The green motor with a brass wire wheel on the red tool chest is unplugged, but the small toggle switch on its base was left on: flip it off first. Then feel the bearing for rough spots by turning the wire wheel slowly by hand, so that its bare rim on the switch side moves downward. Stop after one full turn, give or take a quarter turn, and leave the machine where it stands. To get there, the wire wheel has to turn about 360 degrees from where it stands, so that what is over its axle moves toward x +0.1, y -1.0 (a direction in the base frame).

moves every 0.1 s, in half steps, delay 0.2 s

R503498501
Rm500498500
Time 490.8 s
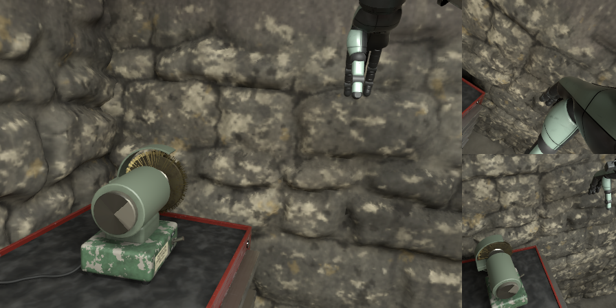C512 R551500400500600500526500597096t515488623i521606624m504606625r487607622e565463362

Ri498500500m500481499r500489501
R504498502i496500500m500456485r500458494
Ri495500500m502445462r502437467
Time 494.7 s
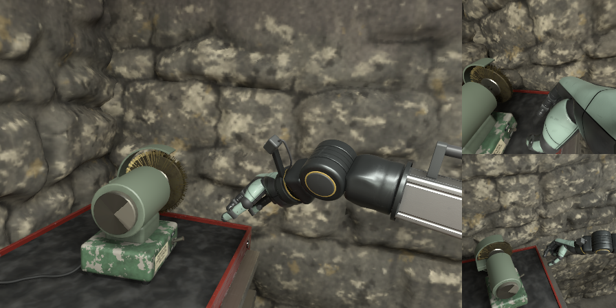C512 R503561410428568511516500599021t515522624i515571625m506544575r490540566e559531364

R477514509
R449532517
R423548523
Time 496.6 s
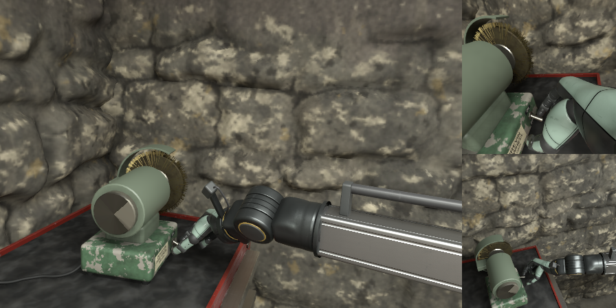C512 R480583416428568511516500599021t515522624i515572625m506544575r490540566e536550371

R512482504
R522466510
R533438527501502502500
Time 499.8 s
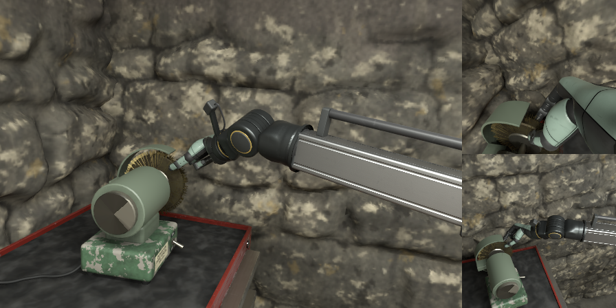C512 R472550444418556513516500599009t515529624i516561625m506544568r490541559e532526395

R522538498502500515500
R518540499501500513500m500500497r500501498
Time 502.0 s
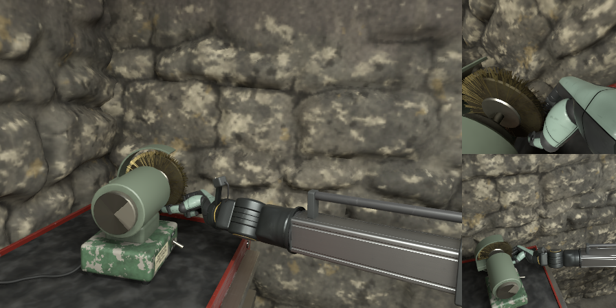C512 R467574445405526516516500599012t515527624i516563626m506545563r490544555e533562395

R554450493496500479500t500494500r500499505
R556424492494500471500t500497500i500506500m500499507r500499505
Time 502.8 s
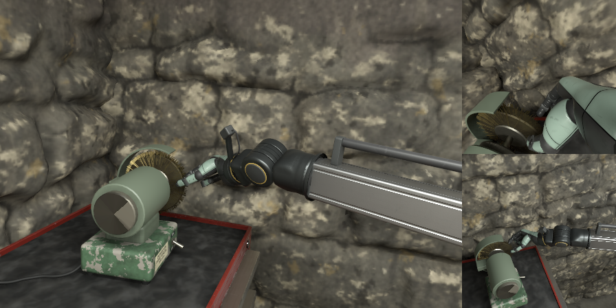C512 R476555444415550514516500599021t515522624i515572626m506544571r490541565e538537394

R471470506497500488500
Ri500494499
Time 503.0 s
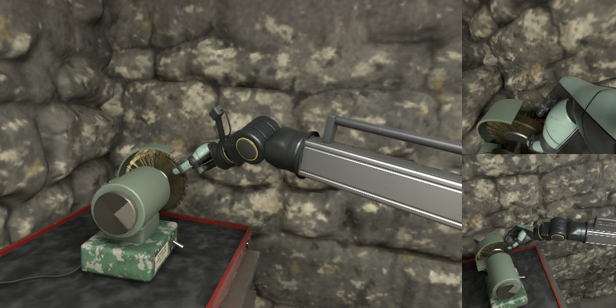C512 R473549444419557513516500599020t515522624i515571626m506544573r490541566e533527395

Rt500503500i500494500
Rt500503500i500495500
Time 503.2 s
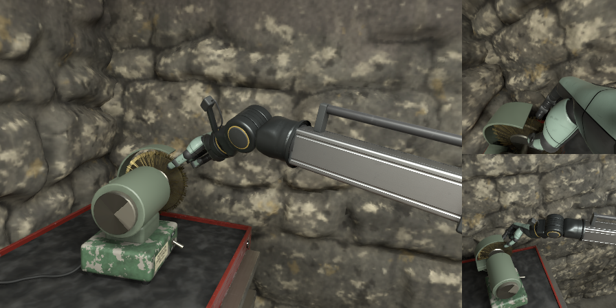C512 R470547444421560513516500599014t515526624i515566626m506543574r490540566e529522396

Rt500504500i500496500
Rt500499500i500494500
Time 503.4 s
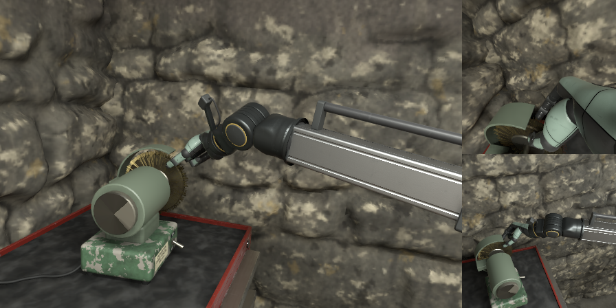C512 R470547444421560513516500599012t515527624i515563626m506544574r490540566e528522396

Rt501504499i501494498
Rt501510497i502489496m500500497r500500497
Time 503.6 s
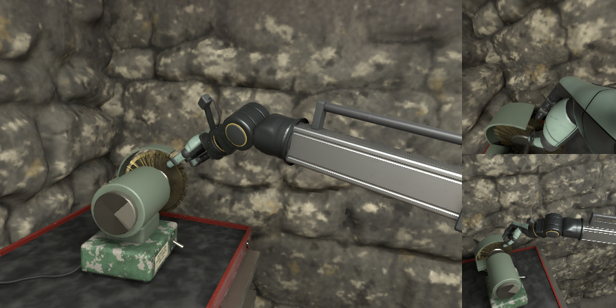C512 R470547444421560513516500599010t515527624i515562626m506544574r490540566e528522396

Rt501516496i502486495
Rt501515496m500500497r500500497
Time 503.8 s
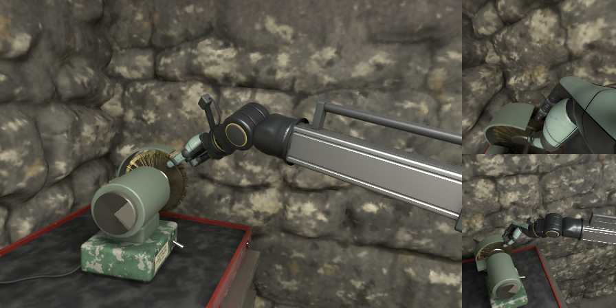C512 R470547444421560513516500599010t515528624i516560625m506544574r490540566e528522396

Rm500500497r500500497
Rm500500497
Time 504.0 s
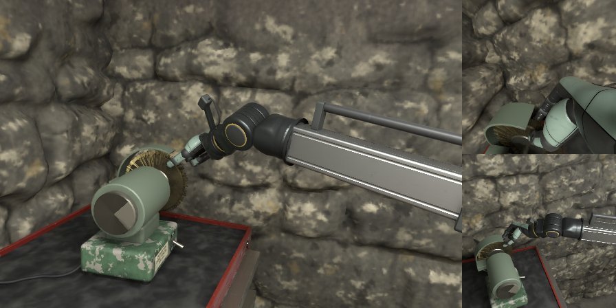C512 R470547444421560513516500599009t515529624i515561626m506544571r490540563e528522396

R503496501m500500497r500500497
hold
Rm500500497r500501497
hold
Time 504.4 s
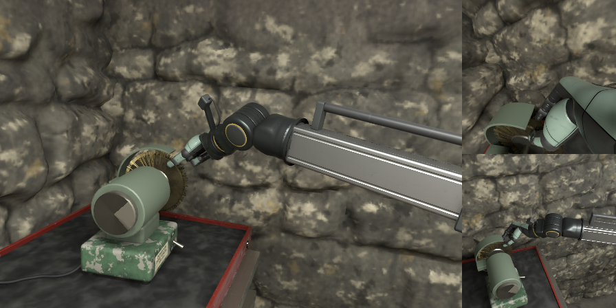C512 R470547444421560513516500599009t515529624i515560626m506544568r490541560e528522396

hold
R506500499501500502500m500500497r500501498
R512504497502500503500
R520512498501500506500
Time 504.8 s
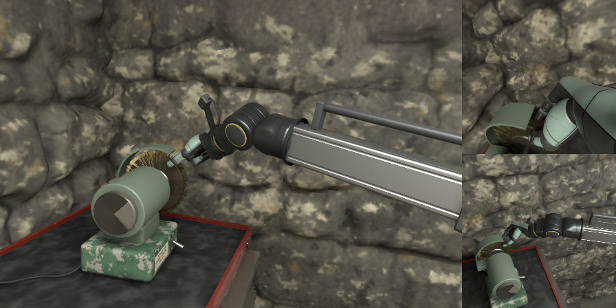C512 R470547444421560513516500599009t515529624i515561626m507544566r490542558e528522396

R524518497501500509500
R526524496502500511500
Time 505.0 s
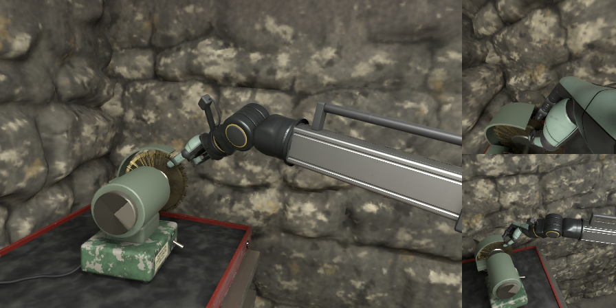C512 R470547444420559513516500599009t515529624i515561626m507544564r490542556e529524395

R527530495503500512500
R526534496502500515500
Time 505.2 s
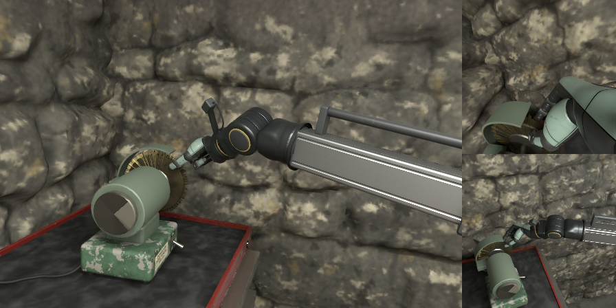C512 R472549444419557513516500599009t515529624i515561626m507544564r490542556e532526395

R522538498502500515500
R518538499502500515500m500501499r500501499
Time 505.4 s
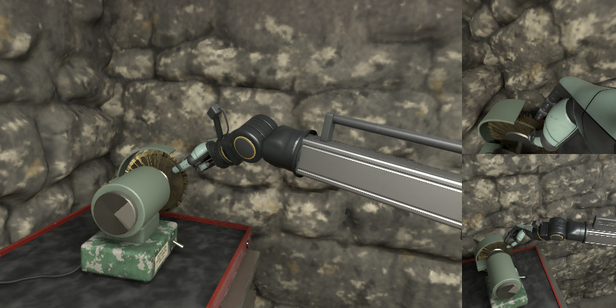C512 R474551444417554514516500599009t515529624i515561626m507544564r490542556e534530394

R513540499501500513500
R509542499503500512500
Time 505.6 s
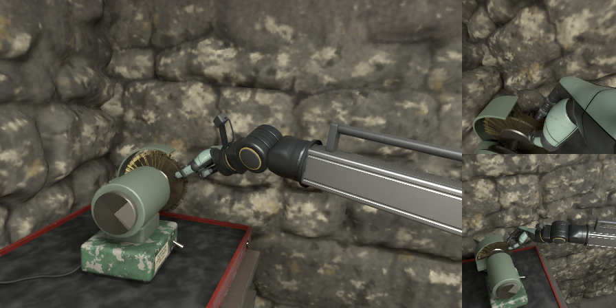C512 R475553443416552514516500599009t515529624i515561626m507544564r490542556e536532394

R504542500501500513500
R500540500502500515500
